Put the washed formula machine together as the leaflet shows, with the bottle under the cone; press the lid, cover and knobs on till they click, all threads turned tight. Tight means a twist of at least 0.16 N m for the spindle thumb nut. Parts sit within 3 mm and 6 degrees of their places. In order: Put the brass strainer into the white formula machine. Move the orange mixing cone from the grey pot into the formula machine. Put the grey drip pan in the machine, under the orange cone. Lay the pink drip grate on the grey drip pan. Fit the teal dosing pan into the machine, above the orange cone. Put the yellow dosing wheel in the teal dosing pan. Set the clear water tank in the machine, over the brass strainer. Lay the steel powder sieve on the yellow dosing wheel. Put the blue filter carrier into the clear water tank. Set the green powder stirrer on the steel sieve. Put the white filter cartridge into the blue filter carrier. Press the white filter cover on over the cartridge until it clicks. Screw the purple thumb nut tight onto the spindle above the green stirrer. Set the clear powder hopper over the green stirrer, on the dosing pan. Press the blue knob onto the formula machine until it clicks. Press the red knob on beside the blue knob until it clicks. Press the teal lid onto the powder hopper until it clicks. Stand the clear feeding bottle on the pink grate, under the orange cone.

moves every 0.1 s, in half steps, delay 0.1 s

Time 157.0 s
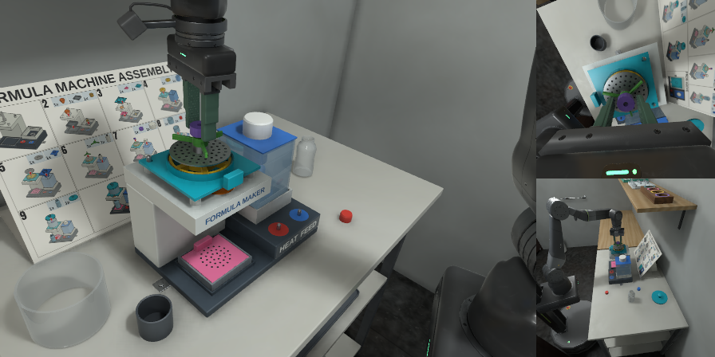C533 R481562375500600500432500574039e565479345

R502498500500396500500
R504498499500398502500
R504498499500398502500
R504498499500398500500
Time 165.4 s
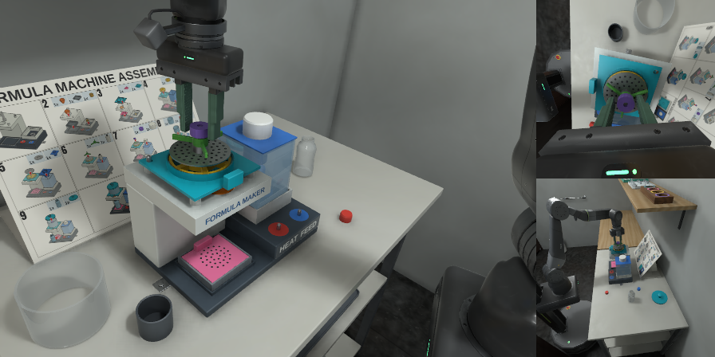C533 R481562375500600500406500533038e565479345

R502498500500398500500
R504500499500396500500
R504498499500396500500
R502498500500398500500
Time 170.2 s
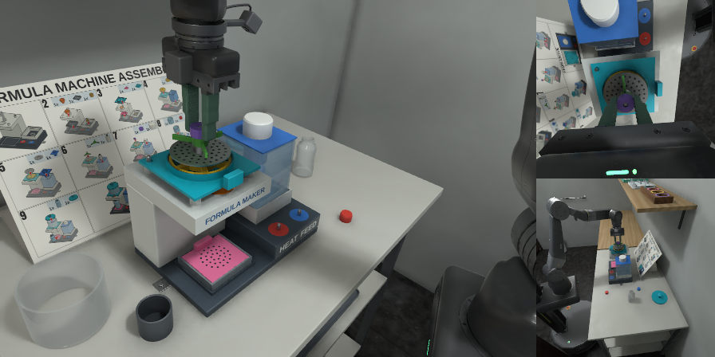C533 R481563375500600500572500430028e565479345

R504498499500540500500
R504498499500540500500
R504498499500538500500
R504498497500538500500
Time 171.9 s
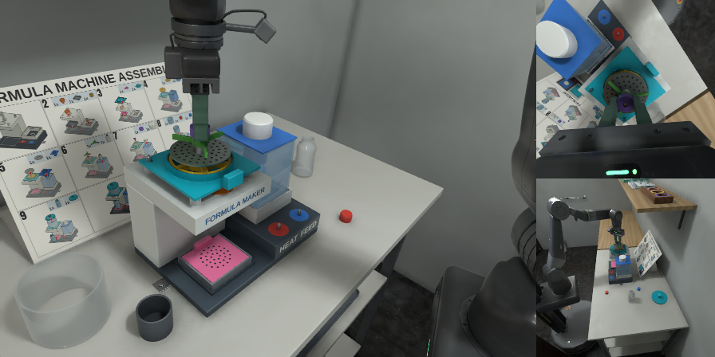C533 R481563375501600500518500402027e565479345

R504498499500506502514
hold
R504498499500506500500
hold
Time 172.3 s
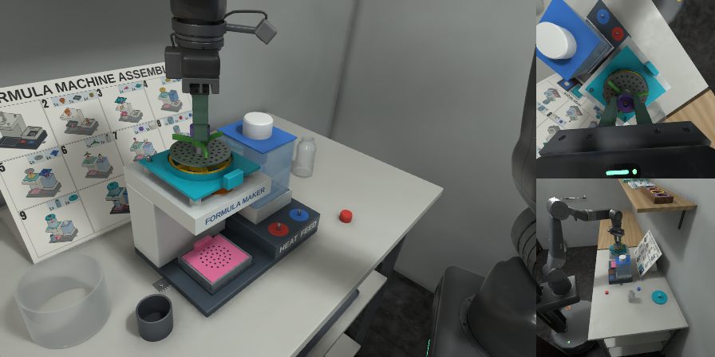C533 R481563375500600500517500402027e565479345

hold
hold
R500500502500496500500
R500500502500460500500
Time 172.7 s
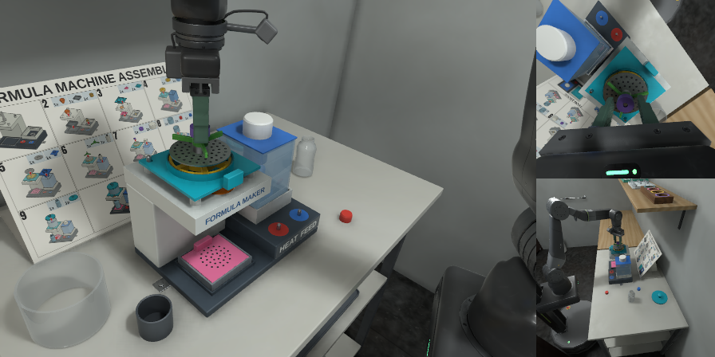C533 R481562375500600500515500401041e565479345

R502498500500422500500
R504498499500404500500
R504498499500400500500
R502498500500400500500
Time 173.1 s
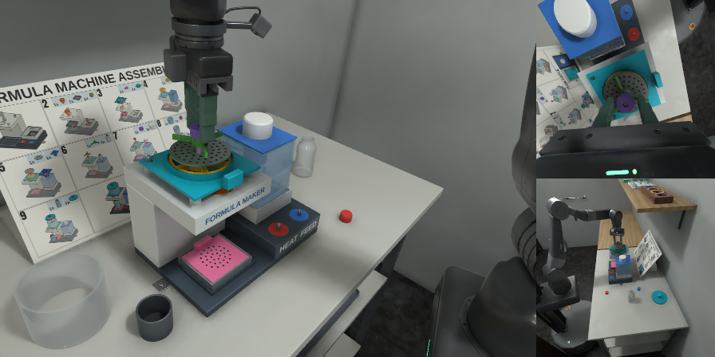C533 R481563375500600500560500420041e565479345

R502498500500400500500
R502498500498400500500
R502498500498402500500
R502498500500402500500
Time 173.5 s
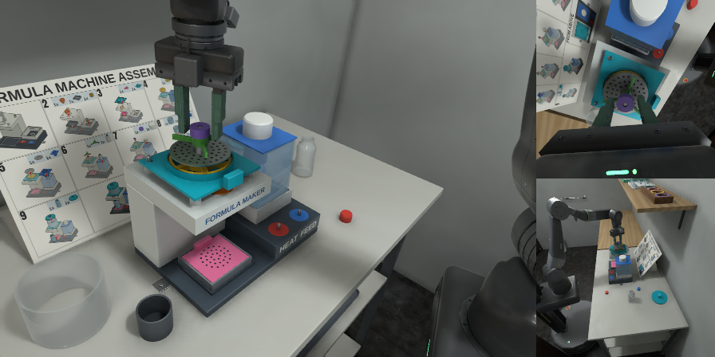C533 R481563375500600500599500483041e565479345

R504498499500400500500
R504500499500400500500
R504498499500400500500
R502498500500400500500
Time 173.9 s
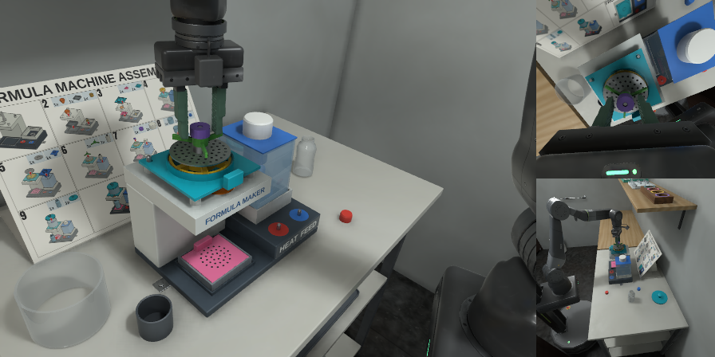C533 R481563375500600500584500555041e565479345

R502498500500408500500
R502498500500442500500
hold
hold
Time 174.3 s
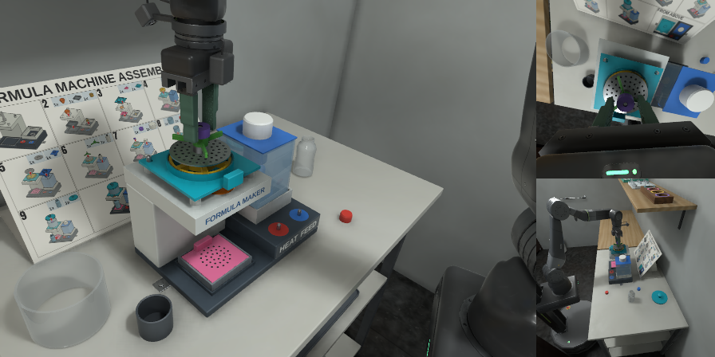C533 R481563375500600500536500593041e565479345

hold
R502476500
R495454495500502500488
R470448476500506500500
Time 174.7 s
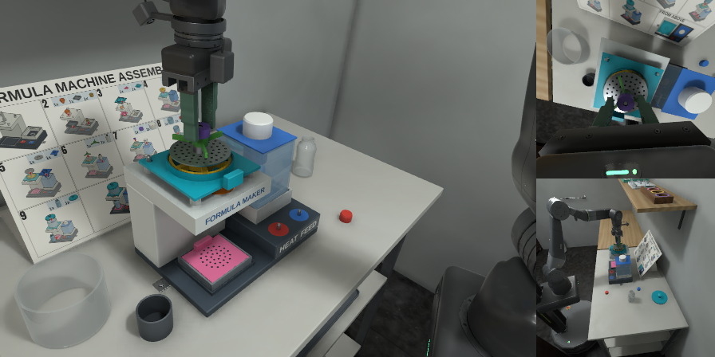C533 R481561375500600500535500594041e565479345

R443460456500512500500
R429498446500518500500
R431538448500520500500
R439566455498520500500
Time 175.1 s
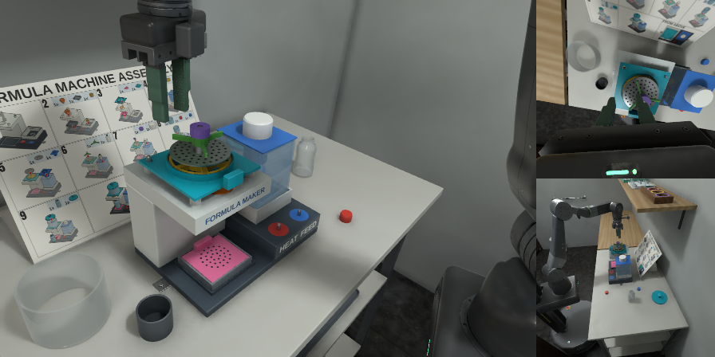C533 R470554367501600500543499590029e558482343

R445578460498518502500
R450582461500518502500
R450584461500520502500
R452586465500520502500
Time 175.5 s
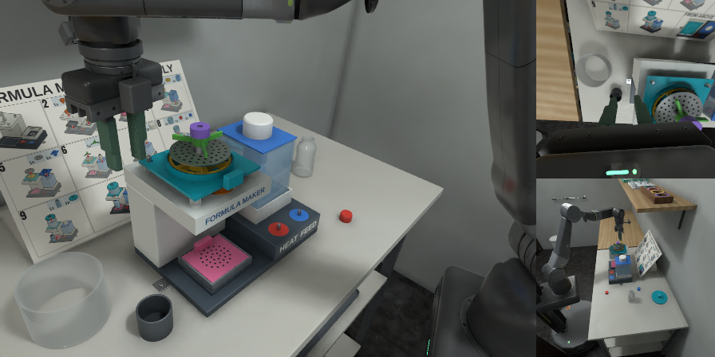C533 R457570358501600500556500583029e545491340

R457586468500518502500
R468584476500512502500
R482582485498506502500
R493566493
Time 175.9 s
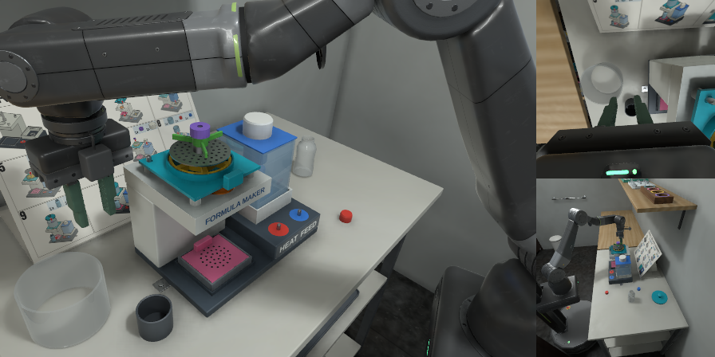C533 R447589351500600500566499575029e534501336

R500548498
R502524500500500500500
R502508502
R502498502
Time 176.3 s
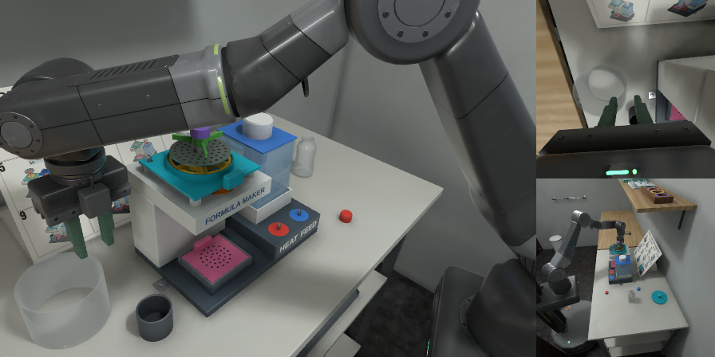C533 R446601350500600500567500575029e530505336

hold
hold
hold
R502514502
R503532504
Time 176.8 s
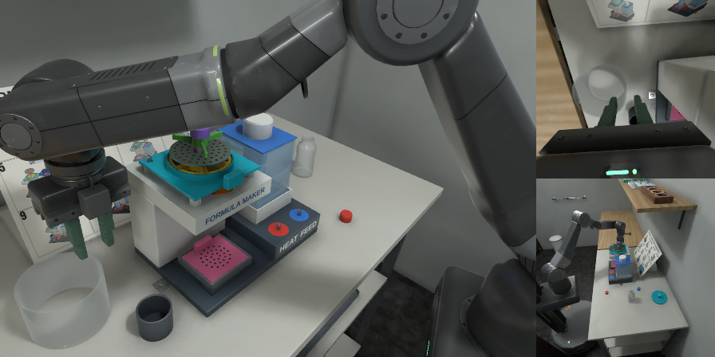C533 R446601350500600500567500575029e530505336

R503544504500502500500
R502544502
R502536500
R502526500500500502470
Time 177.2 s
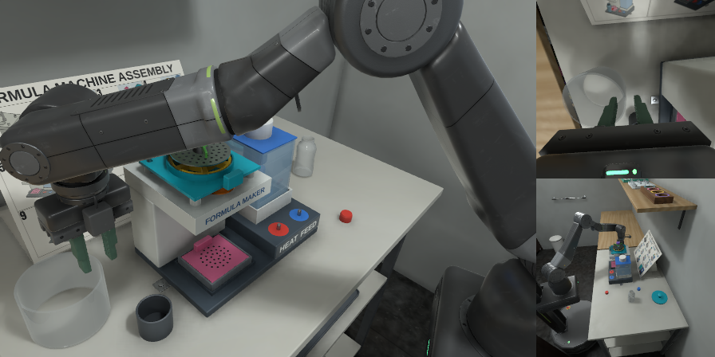C533 R446610350500600500567500574029e527509336

R502514502
R502504502
hold
hold
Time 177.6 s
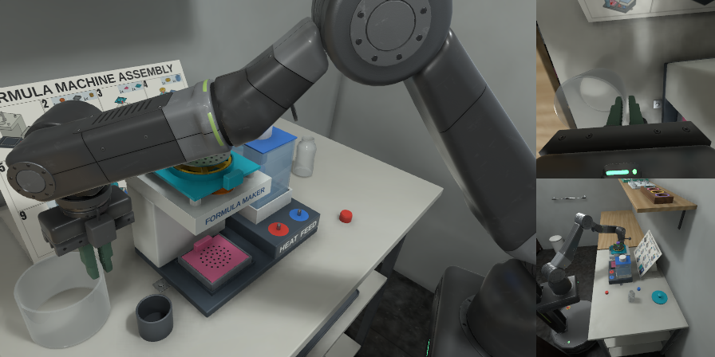C533 R445614350500600500567500574003e526510336

hold
hold
R504476499
R508448499
R520420499500502500500
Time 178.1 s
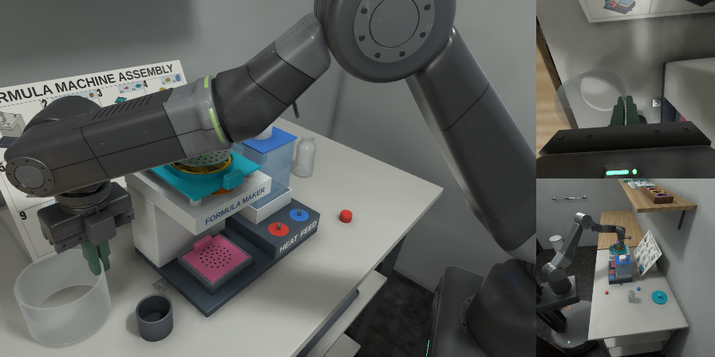C533 R446611350500600500567500574002e526509336

R536404499500504500500
R548400497500506500500
R556404496500508500500
R560406497500508500500
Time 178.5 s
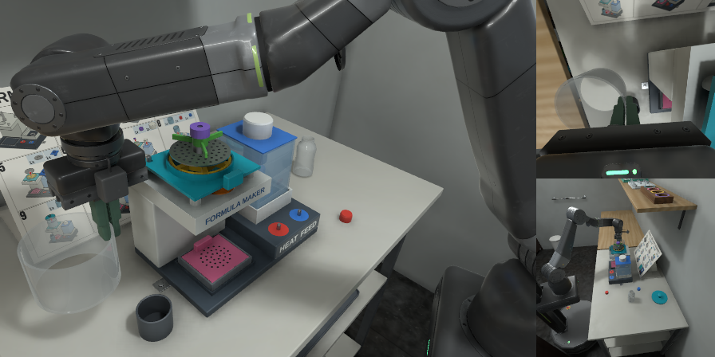C533 R454591349500600500570500572002e537498336

R561406499500508500500
R559406501500508500500
R559406505500508498500
R560406511498508498500
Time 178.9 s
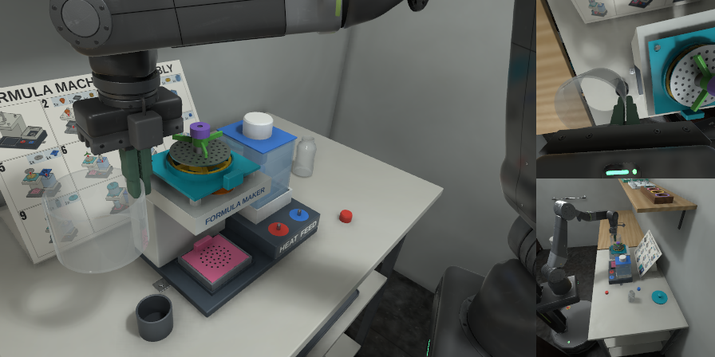C533 R466570349499600501574500567002e553486336

R559408517498508500500
R559412528500508500500
R557418540500508500500
R555428558500508500500
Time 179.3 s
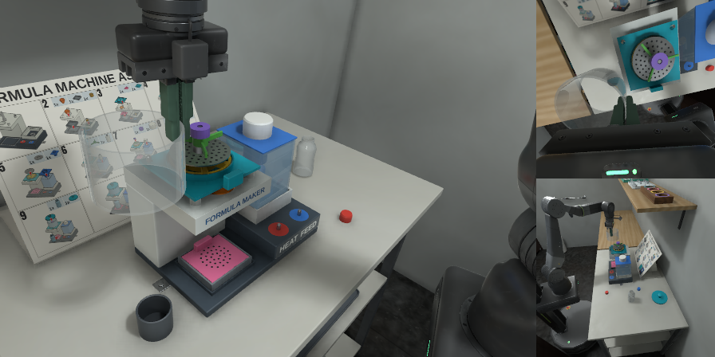C533 R479551354500600500578500563002e568477338

R552442575500508500500
R544462590500508500500
R535482596500508500500
R525508585502506500500
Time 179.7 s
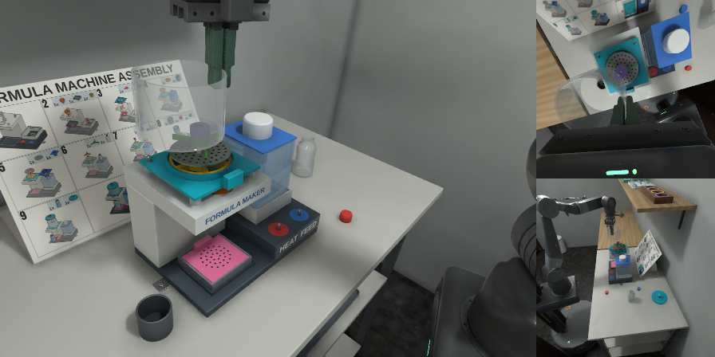C533 R489540371499600499582501558002e577474342

R520532564502504500500
R511550535
R506558513
R502556502
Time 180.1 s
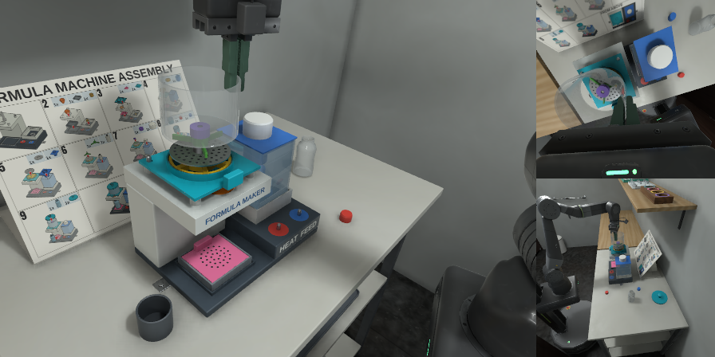C533 R492548383500600500583500556002e577474346

R502546500
R502526500
R502508500
hold
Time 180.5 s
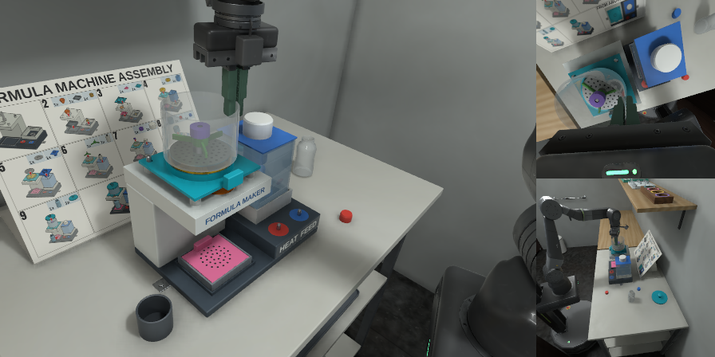C533 R492557383500600500583500556002e575475347

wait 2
R502506498
R502512498
R502516500
R502516500
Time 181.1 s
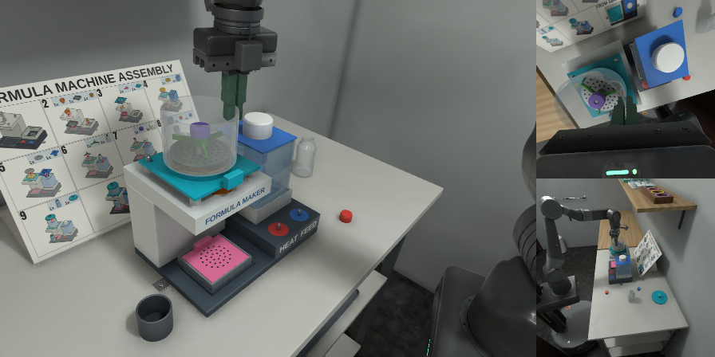C533 R492559383500600500583500556002e574475347

R502512500
R502508500
hold
hold
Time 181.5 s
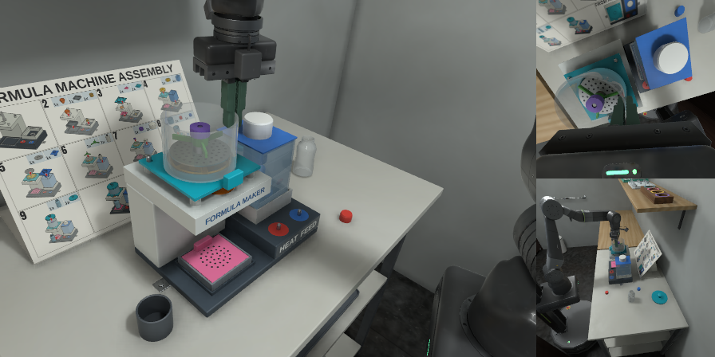C533 R492561383499600500583500556002e574475347

R502498500
hold
hold
hold
R502498500500500500515
R502500500
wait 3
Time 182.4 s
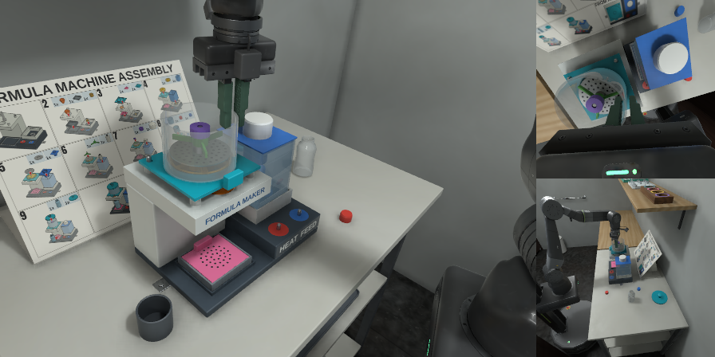C533 R492562383500600500583500556017e573475347

hold
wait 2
R502474500
R505450503500498500524
R511440533500492502500
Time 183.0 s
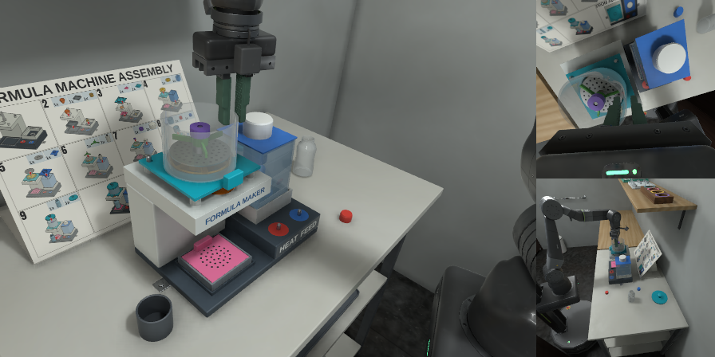C533 R492558383500600500583500556017e574475347

R516450564502484502500
R522480590503476504500
R525512599505470503500
R526530603505468503500
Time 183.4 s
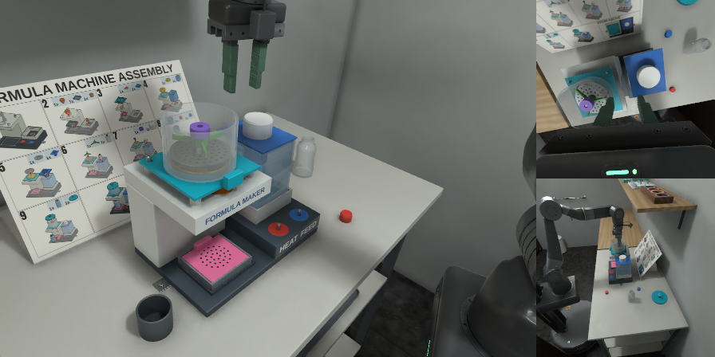C533 R496551398497600501574501567041e576475350

R523540600505468503500
R523544600505470503500
R523544598505468505500
R522548594505468505500
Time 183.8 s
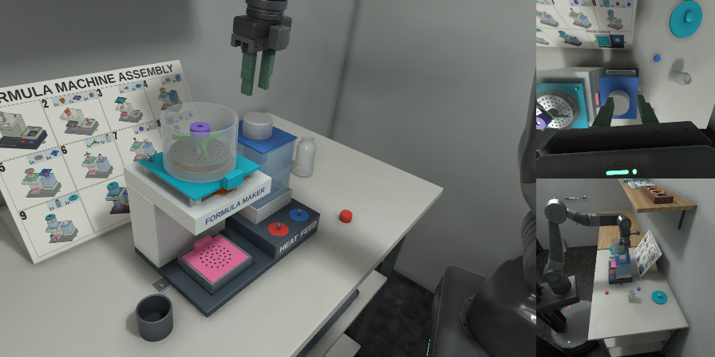C533 R501560420494600503556501583041e573477359

R522556590503468506500
R520568580503468504500
R516580568503468504500
R512590553503470506500
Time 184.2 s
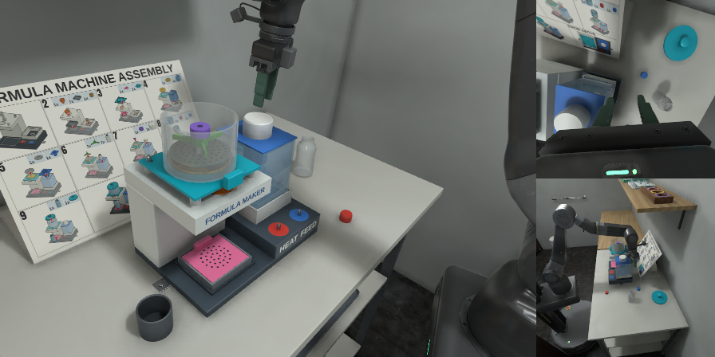C533 R505574439490599503534501594041e569482371

R511596545503470506500
R510596543503468506500
R510598541503468506500
R510596537501470506500
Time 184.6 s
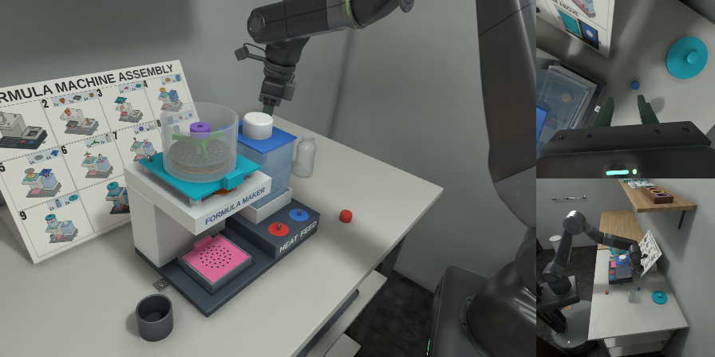C533 R507595450486599501511501599041e563490382

R509590533501474506500
R503572520501484504500
R499552508
R498526500502500500500
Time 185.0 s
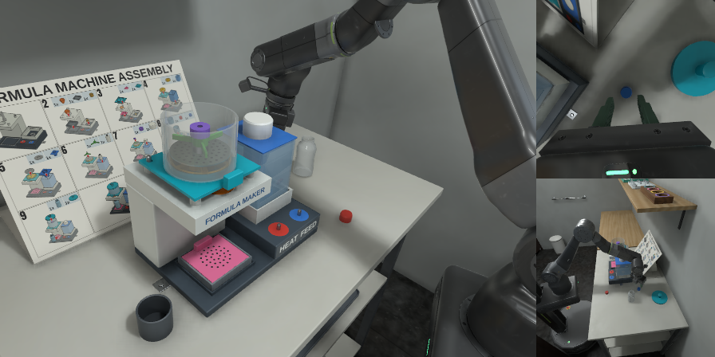C533 R508614456483598498495501600041e558499393

R500508498
hold
hold
R502498498
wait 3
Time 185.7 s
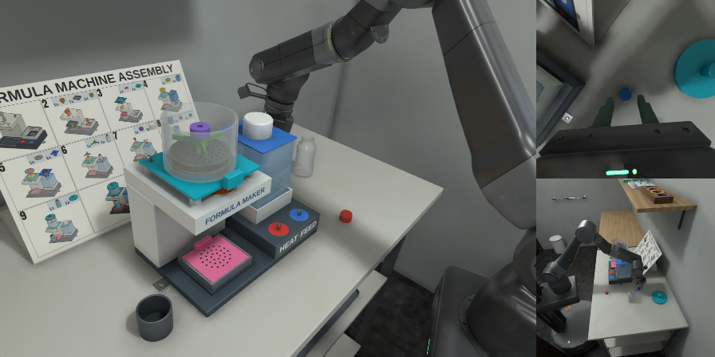C533 R508616456483598499495500600041e557501394

hold
hold
R499498496
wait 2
R500498498
hold
R500502498
R500520498
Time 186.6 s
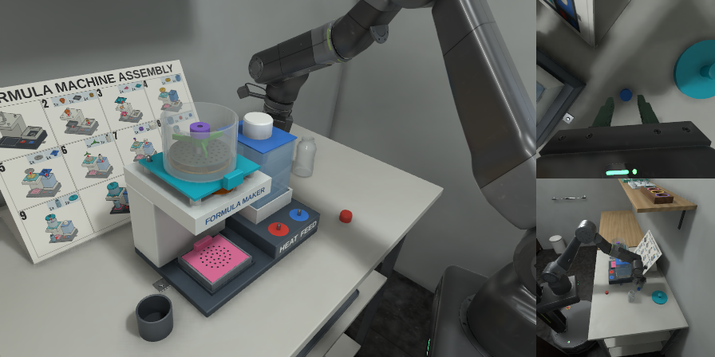C533 R508616456483599499495500600041e557501394

R495540497
R495544497
R498534498500500500474
R500520498
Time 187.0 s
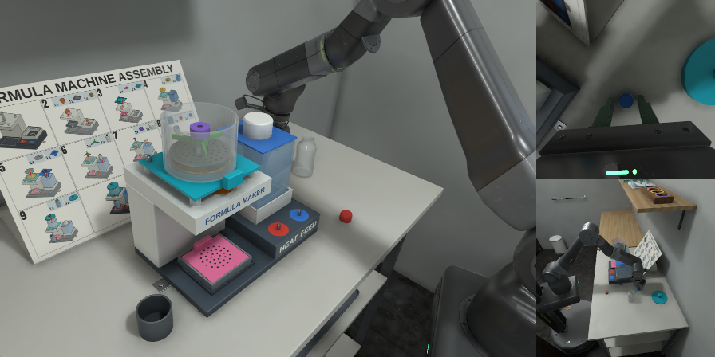C533 R507624456483599499495500600041e554505396

hold
hold
R502498498
hold
hold
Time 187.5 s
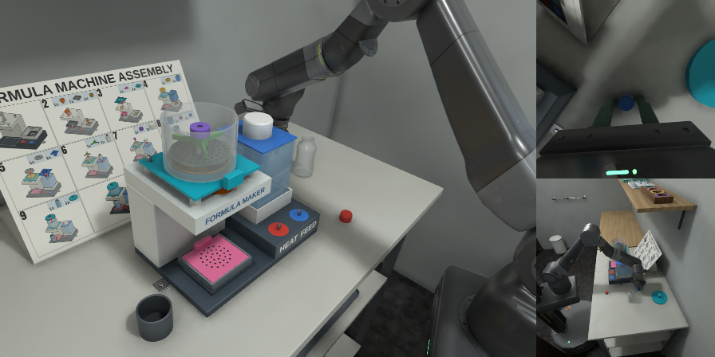C533 R507626455483599499495500600041e553506397

hold
hold
hold
R506478497
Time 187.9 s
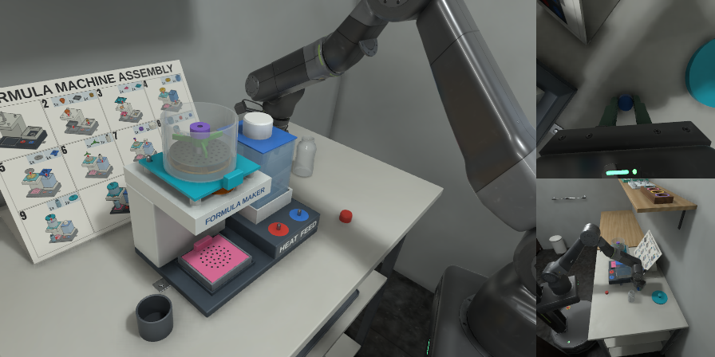C533 R507626455483599499495500600027e553506397

R513456492500502500500
R537444474500512500500
R563446458500524500500
R573446451500530500500
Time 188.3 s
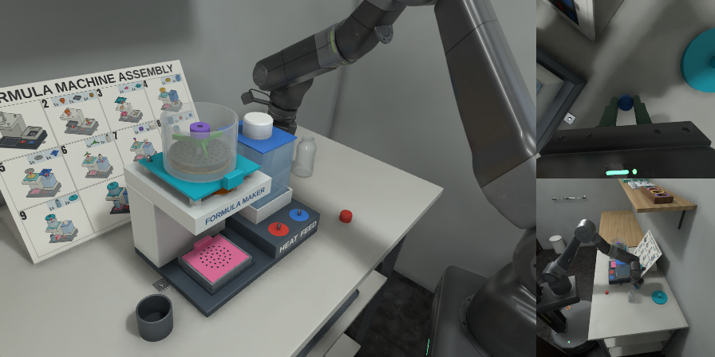C533 R512617452483598500502500600027e557500393

R575450444500530500500
R568452439500530500500
R561450432500530498500
R548446426500530498500
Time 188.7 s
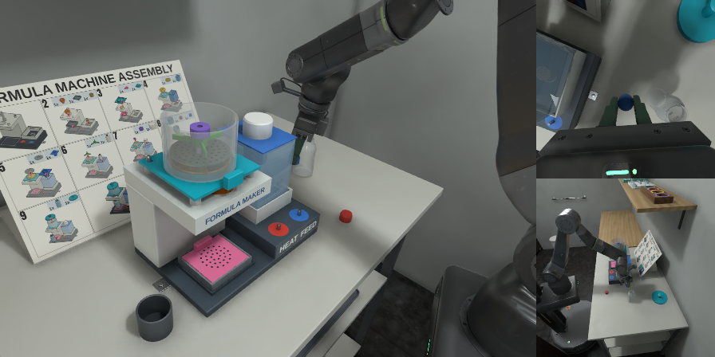C533 R527606440483598504525500597027e570486381

R534446418500530500500
R519452412498530500500
R502462407498530500500
R485478403500530498500
